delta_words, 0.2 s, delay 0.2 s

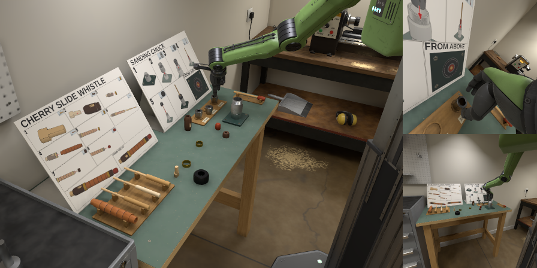R 78 673 1369, 5 100 5, 12 -5 99, 41, tips 15 19 124, 24 74 125, 6 75 126, -10 40 66. Base. Camera 741, 1 55 84, 100 -2 0

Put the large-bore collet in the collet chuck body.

R left 3 down 24 tipnear 2 tipleft 1 close 9t500504500i500495500m501495499r500500500 B500500500
